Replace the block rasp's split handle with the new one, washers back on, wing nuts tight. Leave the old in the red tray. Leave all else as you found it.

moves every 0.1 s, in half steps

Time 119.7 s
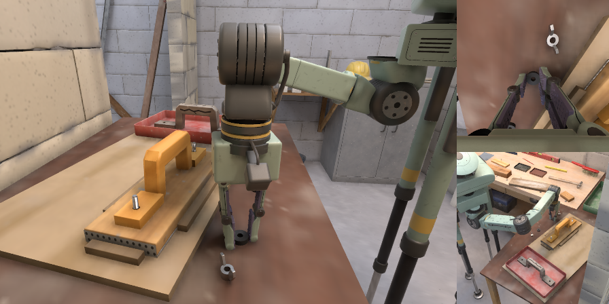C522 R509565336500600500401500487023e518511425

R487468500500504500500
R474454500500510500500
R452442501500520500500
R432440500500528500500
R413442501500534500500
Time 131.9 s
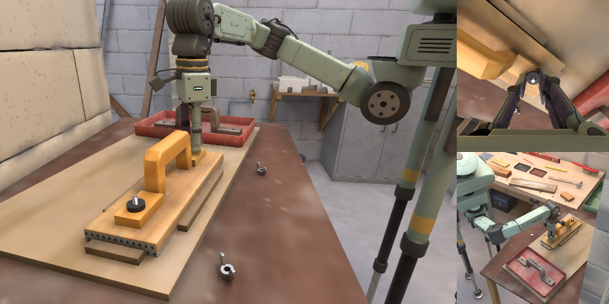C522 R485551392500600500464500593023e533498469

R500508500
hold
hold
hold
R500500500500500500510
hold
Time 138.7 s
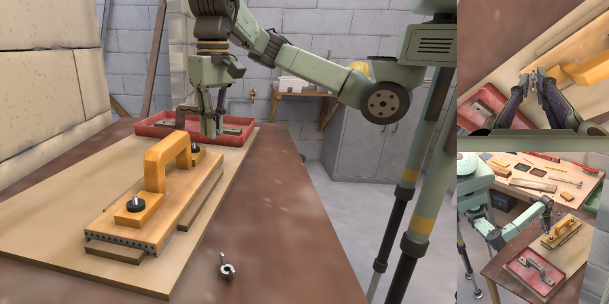C522 R493543392501600500425501434014e531505471

R443502502500484503500
R467508500
R487508500500496500500
R497506500
hold
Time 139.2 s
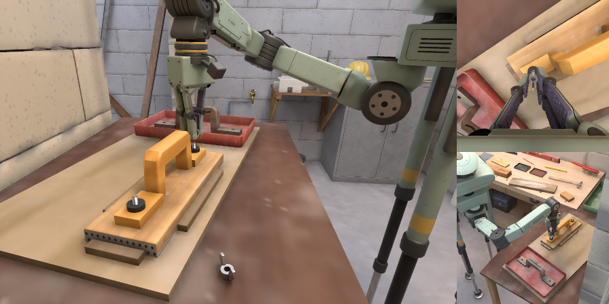C522 R485544392500600500430500428014e529507468

R500500500
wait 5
R502502501
R503506500
R501508498
R500510500
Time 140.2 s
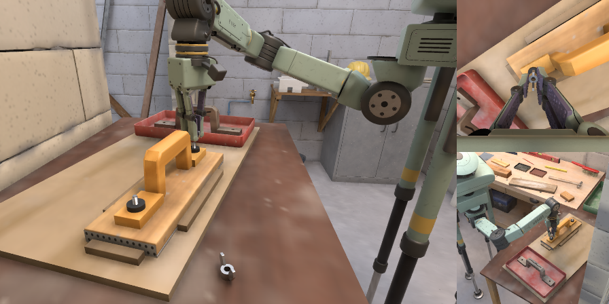C522 R485545392500600500430500428014e529507468

R500510500
R500510500
R500508500
R500508500
R500508500
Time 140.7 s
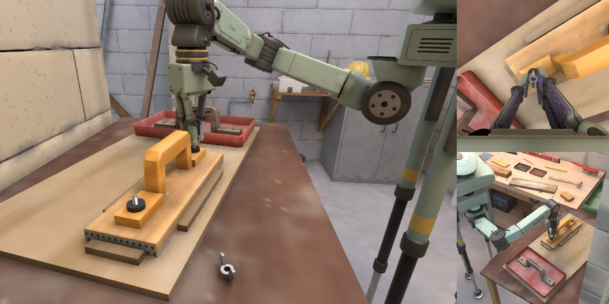C522 R485547392500600500430500428014e529508468

R500506500
R500504500
hold
hold
R500500500500546500500
R500500500500592500500
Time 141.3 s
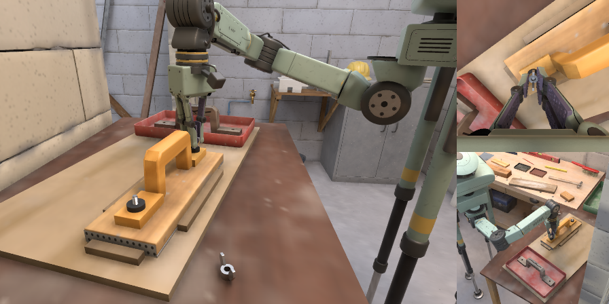C522 R485548392500600500423500437014e529508469

R500502500500612500500
R500502500500614500500
R500502500500614500500
R500502500500614500500
R500502500500612500500
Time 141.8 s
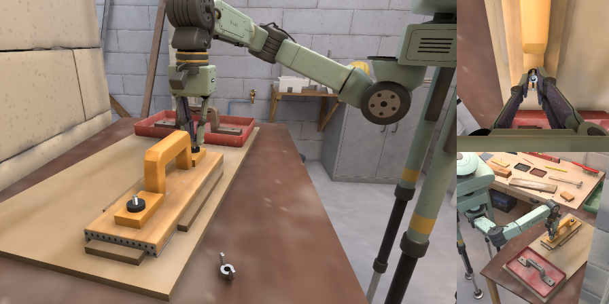C522 R485548392500600500406500534014e532501469

R500502500500612500500e507486500
R500502500500616500500e501498498
R500502500500614500500e501498498
R500502500500612500500e497504500
R500502500500614500500
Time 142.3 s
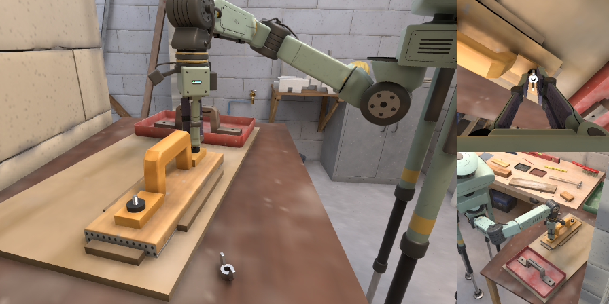C522 R485548392500600500480500598014e533499468

R500502500500616500500e497506500
R500502500500614500500e498504499
R500502500500614500500e497508500
R500502500500612500500e497504500
R500502500500614500500
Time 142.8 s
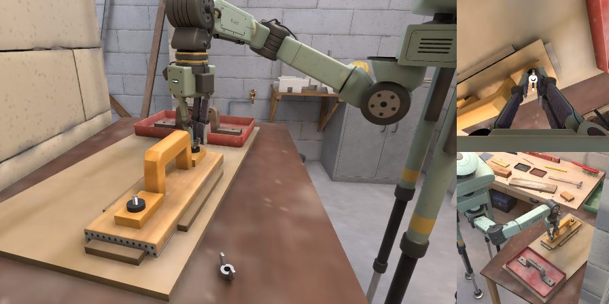C522 R485548392500600500574500567014e532499468

R500502500500614500500e500500500
R500502500500614500500e500502500
R500502500500608500510
R500502500500572500506
R500502500500532500500
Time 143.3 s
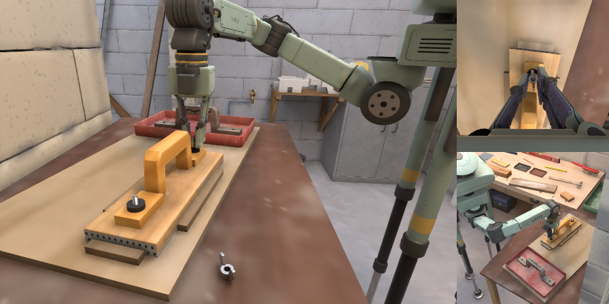C522 R485549392500600501598500482019e533496468

R500498500499510502500
hold
R500498500500500500500
hold
hold
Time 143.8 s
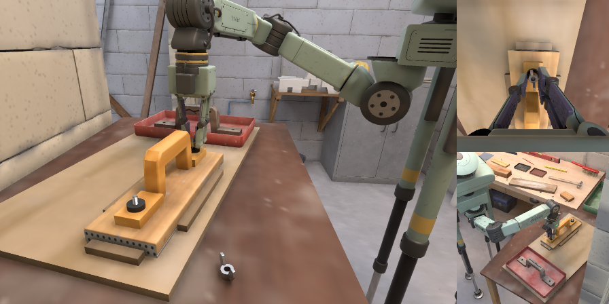C522 R485548392500600500597500477020e534495468

hold
R500480500500484500518
R500462500500462500500
R501468498500430500500
R501488498500404500500e486530502
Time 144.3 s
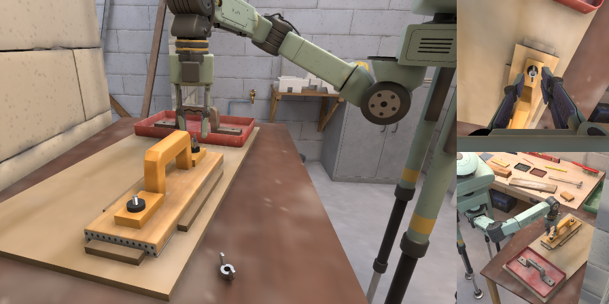C522 R485543392500600500600500505031e534495467

R500500500500392500500
R500502500501386498500
R500500500501386498500
R498500499500388500500
R500502500500386500500
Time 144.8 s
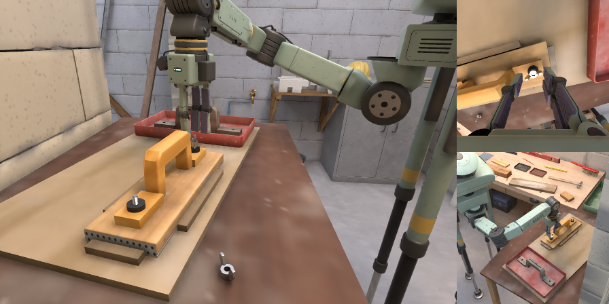C522 R485543392500600500540500592038e530504467

R503502500500386500500e494514501
R501500498500388500500e498502499
R500498500500386500500
R500500500500388500500e503496502
R500502500500388500500
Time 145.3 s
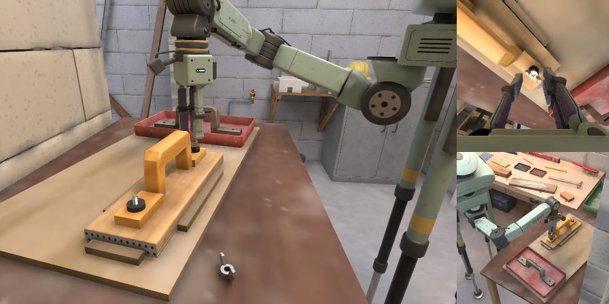C522 R485543392500600500443500582038e529506467

R502500501500386500500
R500500500500384500500e502496501
R499500502500388500500
R502498501500390500500e502498501
R500500500500388500500e504492501
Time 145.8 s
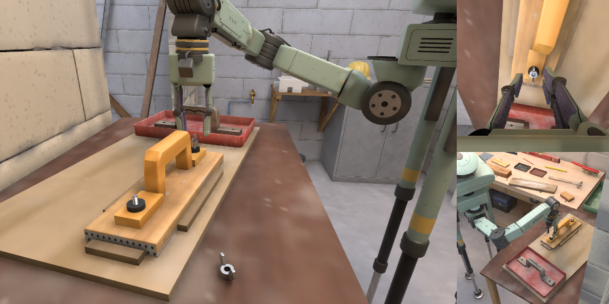C522 R485543392500600500400500493038e529506467

R499502502500388500500
R500500500500388500500e497508500
R500500500500386500500e500496497
R500500500500388500500
R500500500500386500500e502496501
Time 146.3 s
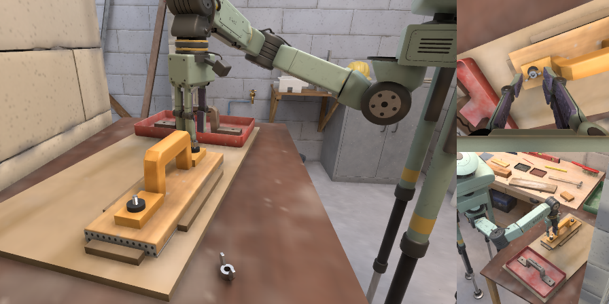C522 R485543392500600500453500412038e529506468

R500500500500384500500e503492500
R499500502502386501500
R500500500500390500500e498502499
R498500499500388500500e502496501
R500500500500386500500
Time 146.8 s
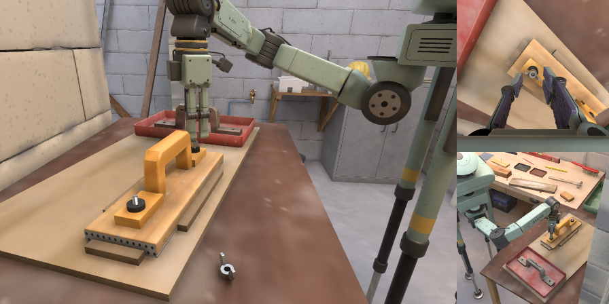C522 R485543392500600500552500415038e529505468

R500500500500394500500
R500508500500432500500
R500516500500476500500
R500524500
R500528500
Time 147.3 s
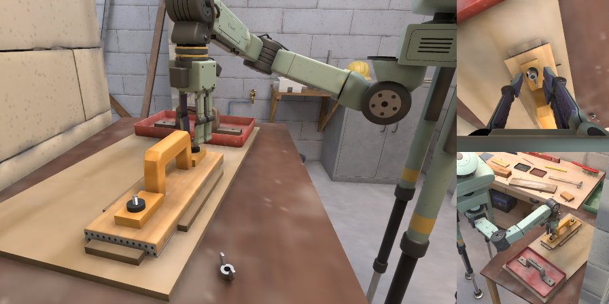C522 R485547392500600500582500442038e528510468

R500518500
R500506500
hold
hold
R499500502500546500462
R500500500500592500500
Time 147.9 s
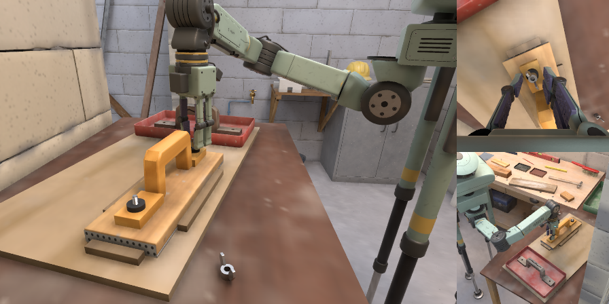C522 R485548392500600500574500432038e528510468

R500500500500612500500
R500500500500614500500
R500500503500614500500
R502500504500614500500
R503500500500616500500e514464498
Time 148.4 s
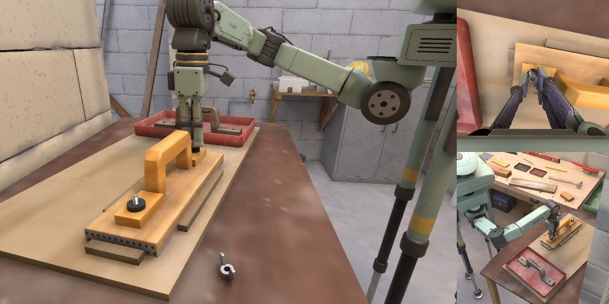C522 R485549393500600500491500400015e531504469

R501498498500618500500
R501498498500616500500e508482499
R501498498499614502500e502498501
R501498498499614502500
R500498497499618502500e499504502
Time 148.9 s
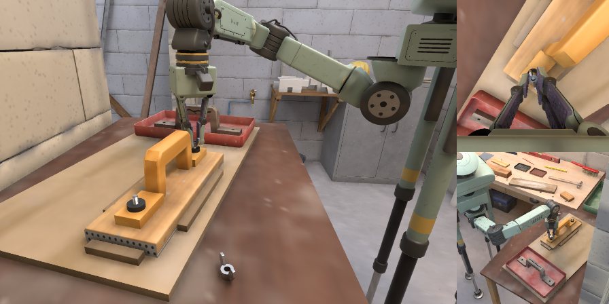C522 R485549393500600500405500468014e533498468

R500498497499616502500
R500498497499614502500e497506500
R500498497499614502500
R500498497499614502500e503494500
R498498499499614502500e500502500
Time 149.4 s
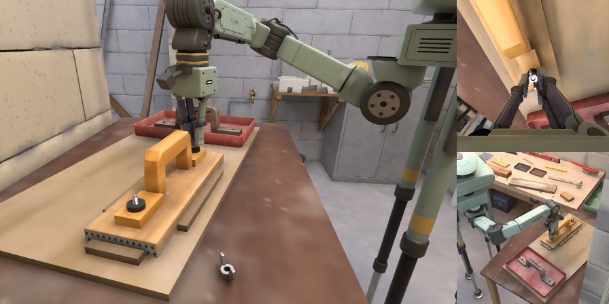C522 R485549392500600500418500558014e533498468

R498498499500616500500
R498498499500616500500e498502499
R498498499500616503500e499502502
R498498499500616500500e497504500
R498498499500616500500e500500500
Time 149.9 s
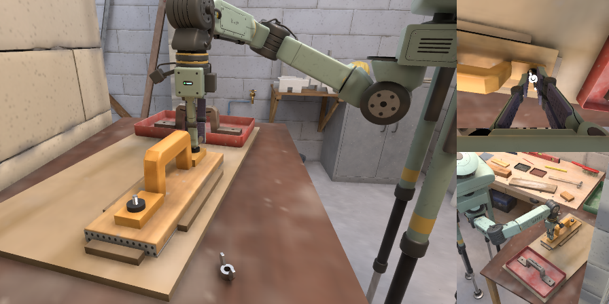C522 R485549392500600500519500598014e532499468

R498498499500618500500e501496498
R500500500500616500500e498502499
R500500500500616500500
R500500500500614500500e497506500
R500500500500616500500e498502499
